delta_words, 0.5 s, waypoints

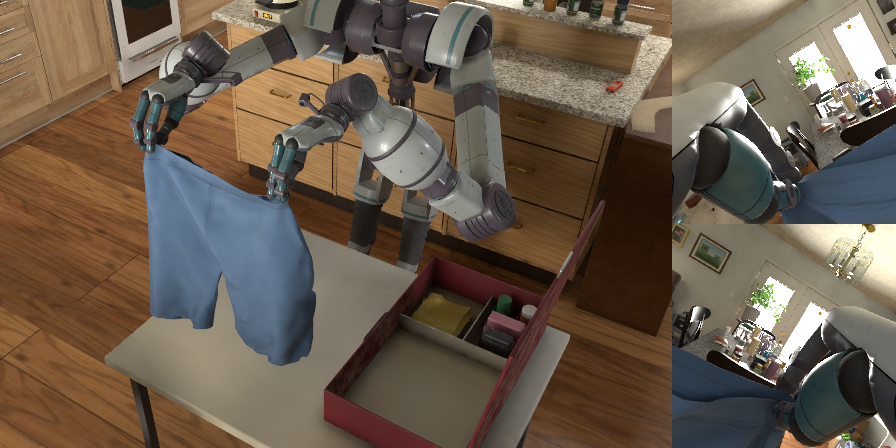R -376 801 1330, -27 81 -52, -45 -59 -67, 0, tips 21 51 152, 29 69 155, 6 65 154. L -100 800 1162, -34 81 -48, 40 58 71, 0, tips 22 -47 153, 31 -63 155, 7 -61 154. Base. Camera 1360, 1 60 80, 100 -1 0

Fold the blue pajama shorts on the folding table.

R up 1t503525489i500481492m501493496 L right 1 up 1 open 1t503472488i498520491m500508495 B500500500
